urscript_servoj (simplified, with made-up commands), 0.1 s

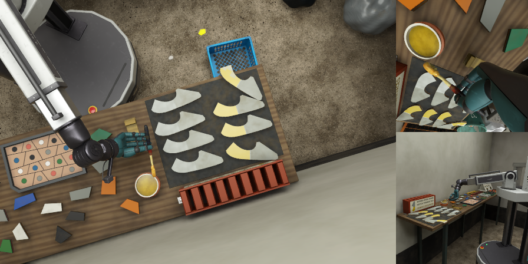R joints 33 77 76 36 -73 111, 628 -200 902, 78 53 -33, -38 -1 -93, 6, tips 15 36 122, 22 58 122, 5 55 123, -12 53 119, -27 53 107. Torso joints 698. Base. Camera 809 -178 2144, -4 8 -100, 90 44 0
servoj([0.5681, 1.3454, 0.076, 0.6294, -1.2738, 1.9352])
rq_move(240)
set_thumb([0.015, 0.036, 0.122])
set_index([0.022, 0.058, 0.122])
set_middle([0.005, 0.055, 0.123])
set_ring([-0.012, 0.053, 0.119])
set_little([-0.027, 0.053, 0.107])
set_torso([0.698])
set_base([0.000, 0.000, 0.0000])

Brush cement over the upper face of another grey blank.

servoj([0.6279, 1.3397, 0.096, 0.6312, -1.2930, 1.8963])
rq_move(255)
set_thumb([0.015, 0.053, 0.115])
set_index([0.021, 0.051, 0.119])
set_middle([0.005, 0.050, 0.121])
set_ring([-0.012, 0.050, 0.118])
set_little([-0.028, 0.054, 0.107])
